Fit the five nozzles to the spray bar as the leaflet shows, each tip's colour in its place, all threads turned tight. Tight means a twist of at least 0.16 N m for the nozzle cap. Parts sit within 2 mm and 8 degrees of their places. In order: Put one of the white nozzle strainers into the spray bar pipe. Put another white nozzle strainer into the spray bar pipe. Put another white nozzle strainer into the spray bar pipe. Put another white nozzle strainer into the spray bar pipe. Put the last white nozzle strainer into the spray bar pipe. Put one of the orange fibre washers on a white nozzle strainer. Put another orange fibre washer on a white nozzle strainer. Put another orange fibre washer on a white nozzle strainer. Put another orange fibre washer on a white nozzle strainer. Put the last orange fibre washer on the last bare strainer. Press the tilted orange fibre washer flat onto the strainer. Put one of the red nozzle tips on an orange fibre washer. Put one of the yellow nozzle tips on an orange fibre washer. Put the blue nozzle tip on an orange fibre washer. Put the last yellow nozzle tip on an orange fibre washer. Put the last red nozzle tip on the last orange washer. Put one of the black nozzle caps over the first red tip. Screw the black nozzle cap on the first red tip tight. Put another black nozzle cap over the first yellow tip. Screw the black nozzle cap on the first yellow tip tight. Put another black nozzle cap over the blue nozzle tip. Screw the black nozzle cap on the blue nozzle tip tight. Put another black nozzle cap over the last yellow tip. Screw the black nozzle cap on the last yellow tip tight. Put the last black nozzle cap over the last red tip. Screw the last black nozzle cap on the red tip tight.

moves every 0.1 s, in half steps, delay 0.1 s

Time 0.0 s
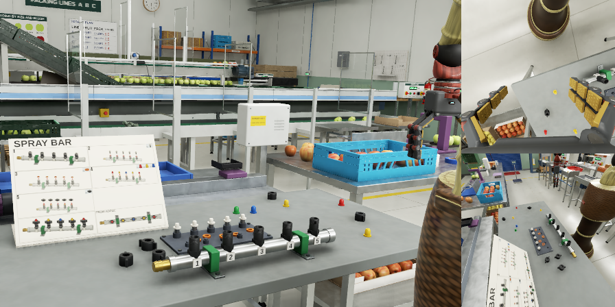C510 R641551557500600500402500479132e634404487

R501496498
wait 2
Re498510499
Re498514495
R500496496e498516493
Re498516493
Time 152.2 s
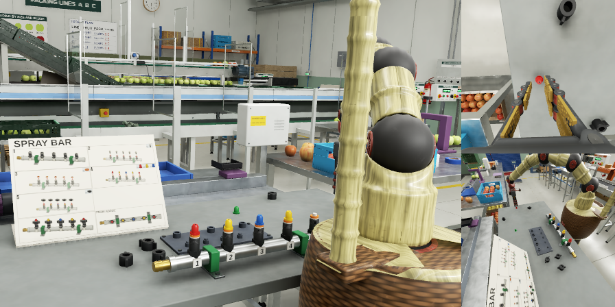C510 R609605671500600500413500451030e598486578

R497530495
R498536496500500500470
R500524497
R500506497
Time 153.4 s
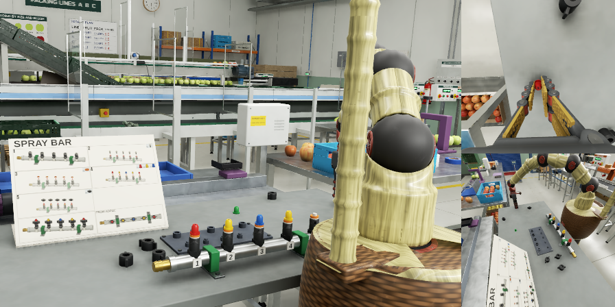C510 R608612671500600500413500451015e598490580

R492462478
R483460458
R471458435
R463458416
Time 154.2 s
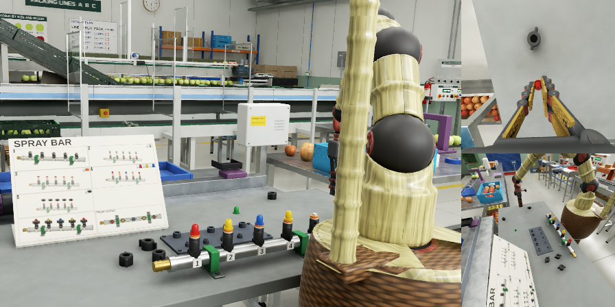C510 R597598646500600501413501451015e592463560

R459468402
R457468403
R459468402
R459470402
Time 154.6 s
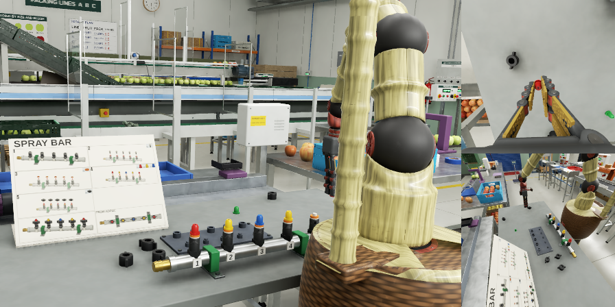C510 R588592625500600501413501451015e587451545

R457470403
R457470403
R457472403
R457472401
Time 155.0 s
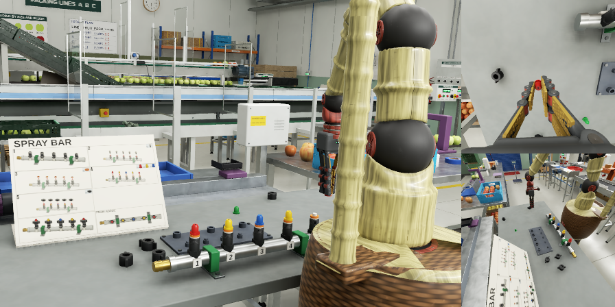C510 R580586605500600501413501451015e583441529

R457472401
R457472403
R457474403
R457476403
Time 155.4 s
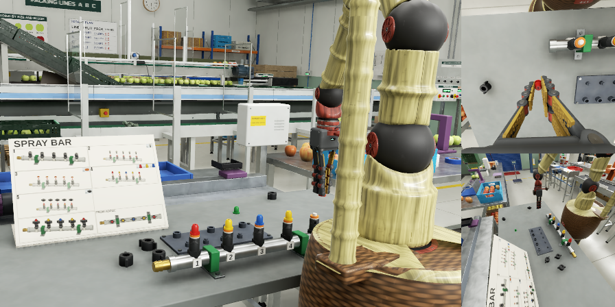C510 R570581584500600501413501451015e581435511

R459478402
R461480409
R470488426
R478498448
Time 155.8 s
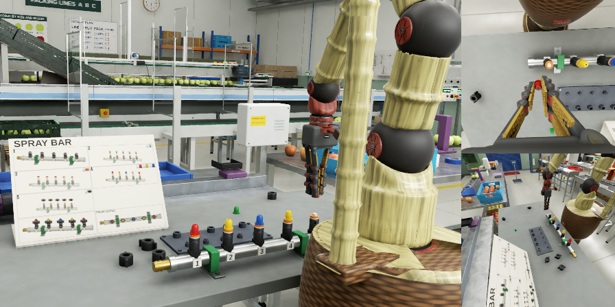C510 R562577565501600501413501451015e582431496

R489508473
R496516492
R502514501
R503508500
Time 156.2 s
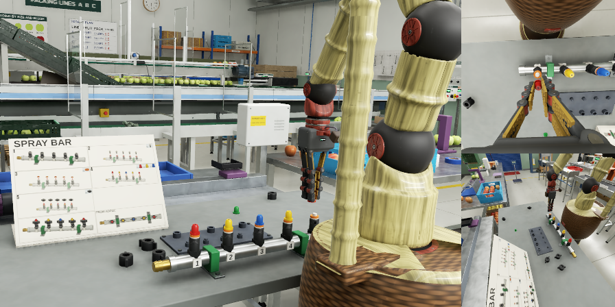C510 R559580560500600500413500451015e581432496

R503502497
R503500497
hold
hold
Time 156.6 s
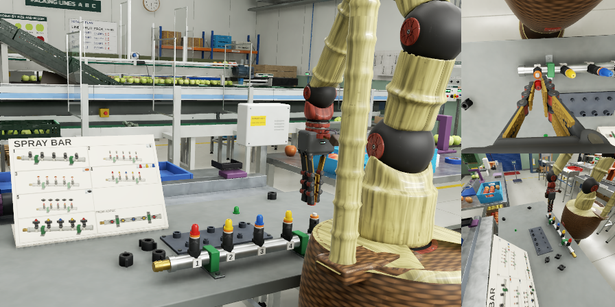C510 R559581560500600500413500451015e581432497

hold
hold
hold
R506498499
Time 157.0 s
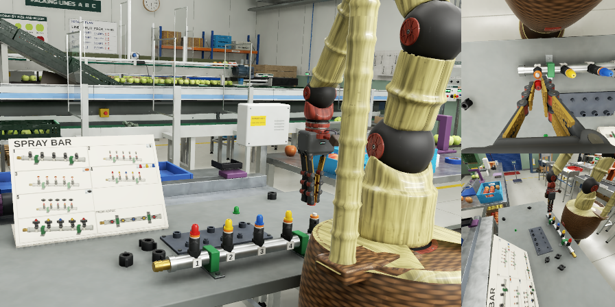C510 R559581560500600500413500451015e581432497

hold
hold
hold
R505502494
R510506488
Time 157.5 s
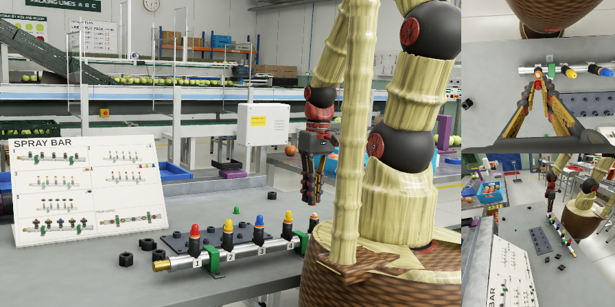C510 R560581560500600500413500451015e581432497

R511510483
R511510483
R510510488
R507510495
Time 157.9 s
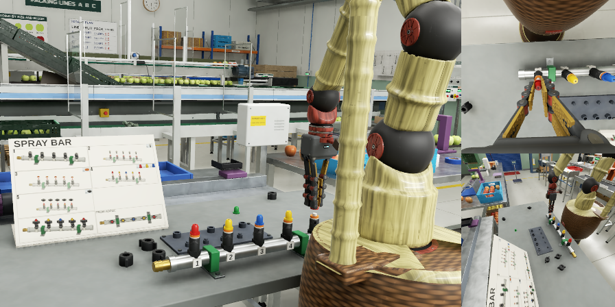C510 R562584557500600500413500451015e582432497

R504510498
R501510498
R501510498
R503510497
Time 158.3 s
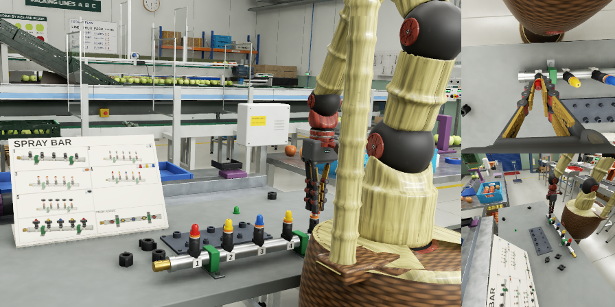C510 R562587556500600500413500451015e581433499

hold
hold
hold
R503498500500500500510
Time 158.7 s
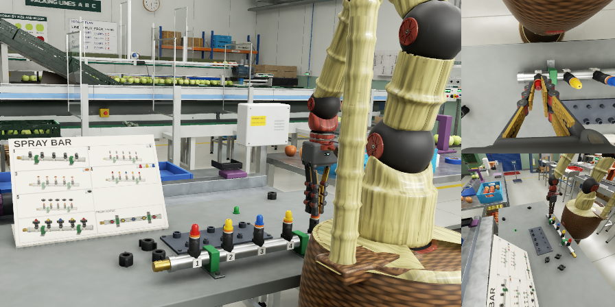C510 R562588556500600500413500451015e581433499

hold
hold
hold
hold
hold
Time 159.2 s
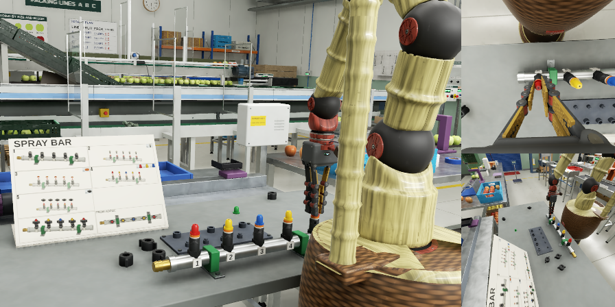C510 R562588556500600500413500451023e581433500

hold
R501498498
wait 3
R503476500
R498454499500498500523
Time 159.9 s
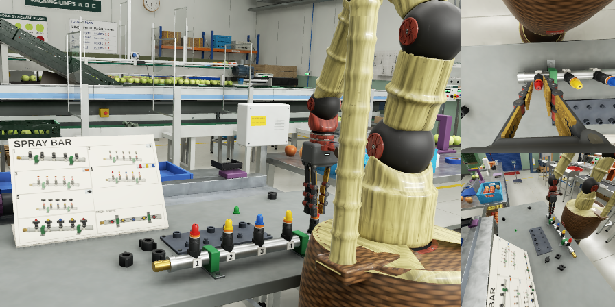C510 R562588556500600500413500451025e581433498

R478446492500486500500
R453452485500468500500
R425464478500448500500
R403476473500434500500
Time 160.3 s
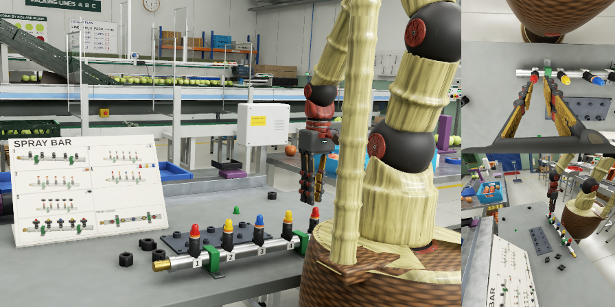C510 R555578554500600501422501438025e582430490

R395486471497428500500
R394492468497426500500
R394496468497426503500
R396498467497424503500
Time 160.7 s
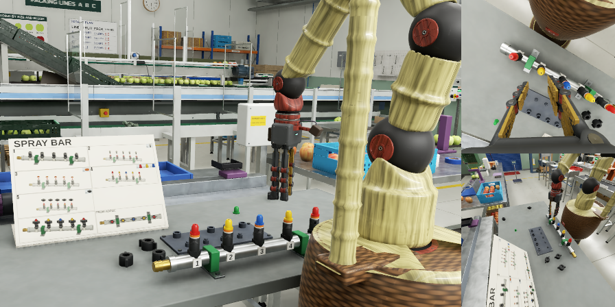C510 R533575548502600501463501407048e576430493

R394500468497424503500
R394502468499426504500
R394502468499426504500
R394504468497426503500
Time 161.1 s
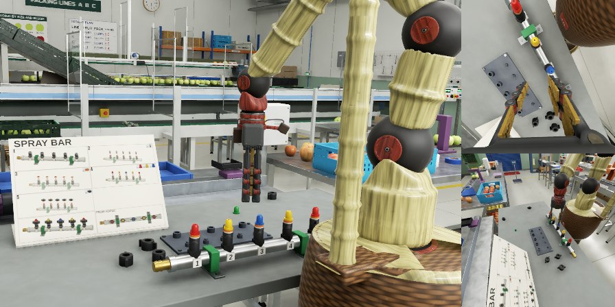C510 R510576542501600501517501401048e566432496

R394506468497426503500
R394510468497426503500
R394512468497426503500
R396514469499426502500
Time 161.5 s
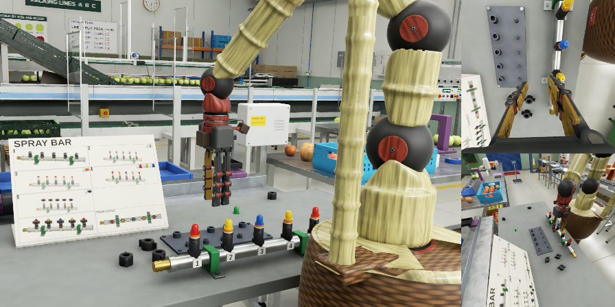C510 R488577535501600500565499424048e551437499

R397516468500426503500
R397518468499426504500
R399522469497424503500
R399528472499424502500
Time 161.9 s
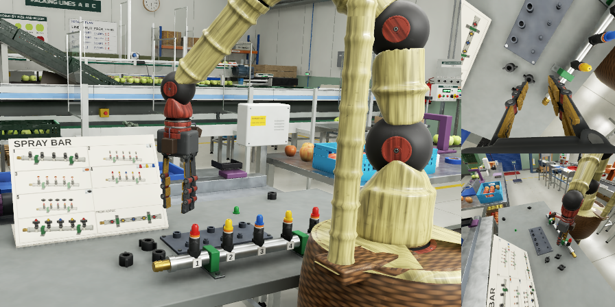C510 R465581529501600500595499468048e536444500

R402540472500426503500
R409548472499428504500
R435556478497440503500
R460560486500458503500
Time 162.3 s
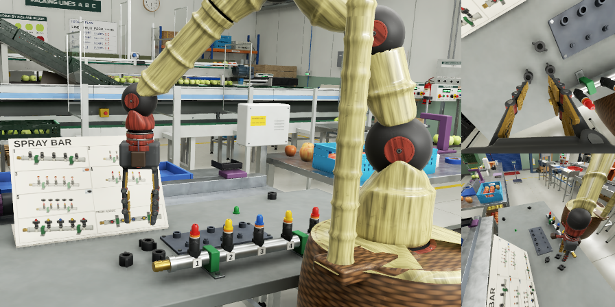C510 R445590523501600500598499521048e520454501

R484552495500478503500
R497536497
R503522500
R504512498
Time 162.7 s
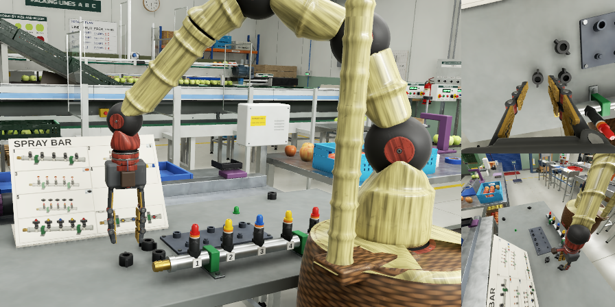C510 R441600522501600500594499534048e515459501

R503504500
R503500500
hold
hold
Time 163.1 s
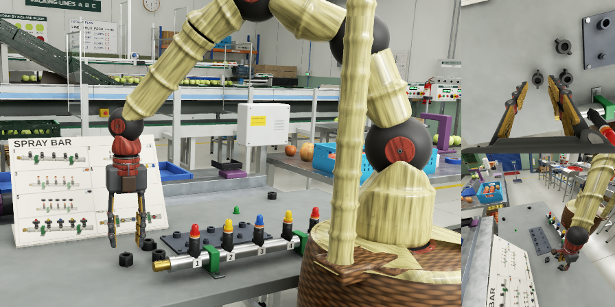C510 R441602522500600500594500534048e514460501

R501504498499494502500
R501512498499488502500
R500516500500486500500
R500516500502488501500
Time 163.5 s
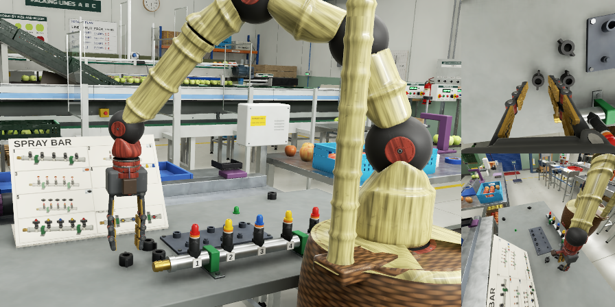C510 R441604522500600500591500541048e513462502

R501528498502492501500
R504540498500496500460
R503532500500500500460
R502514501500500500460
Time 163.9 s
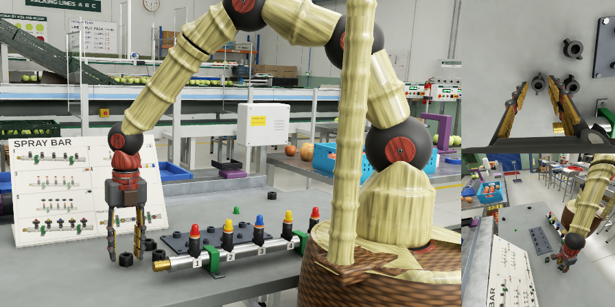C510 R441612522500600500590500544048e510466503

hold
hold
R504496498500500503460
R503496497500500500460
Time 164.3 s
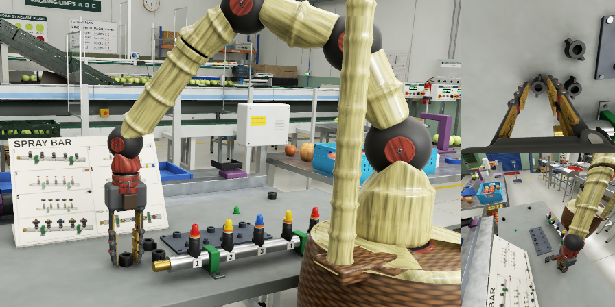C510 R441612522500600500590500544033e510466503

R503496500500500500500
hold
hold
hold
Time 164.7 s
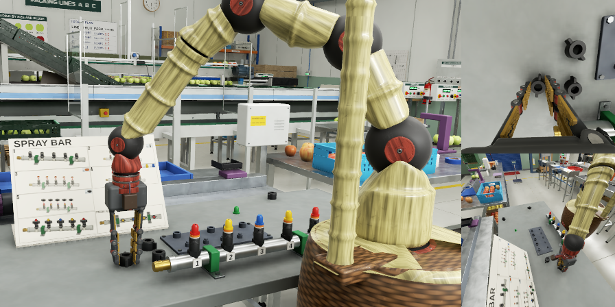C510 R441612522500600500590500544032e510466503

hold
R501484498
R501470498
R504450498
R511436496
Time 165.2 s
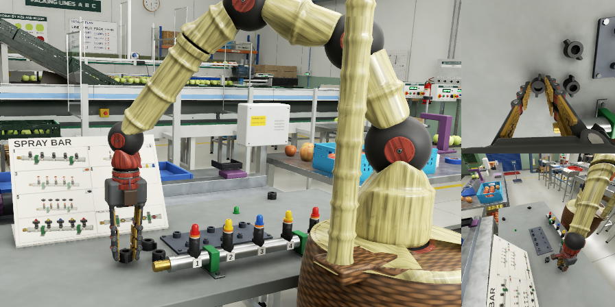C510 R441607522500600500590500544032e512463502

R523420493
R539410488500498500500
R555410483498496499500
R566418479500496497500
